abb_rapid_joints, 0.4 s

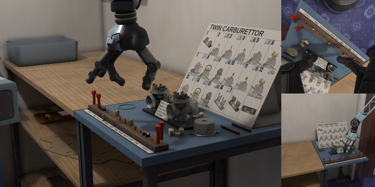R joints 19 28 33 125 -31 28 -76, 604 89 940, 11 3 -99, -40 92 -1, 57, tips 0 -44 170, 30 125 157, 0 36 165, -30 125 157. Torso joints 510. Base. Camera -172 -953 1232, 59 77 -24, 79 -62 -3
MoveAbsJ [19.3,28.0,33.3,124.6,-31.0,28.3,-76.4], vmax, fine, tool0;
g_MoveTo 57.0;
Set_thumb [0.0,-44.2,170.3];
Set_index [30.3,124.6,156.8];
Set_middle [0.0,36.1,164.8];
Set_ring [-30.3,124.6,156.8];
Set_torso [509.8];
Set_base [0.0,0.0,0.0];

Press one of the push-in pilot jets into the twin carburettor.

MoveAbsJ [20.9,36.7,32.2,125.0,-41.5,28.3,-91.8], vmax, fine, tool0;
g_MoveTo 31.1;
Set_thumb [0.0,-32.5,157.9];
Set_index [30.3,125.2,156.4];
Set_middle [0.0,21.1,160.2];
Set_ring [-30.3,125.2,156.4];
Set_base [-0.1,0.0,0.0];
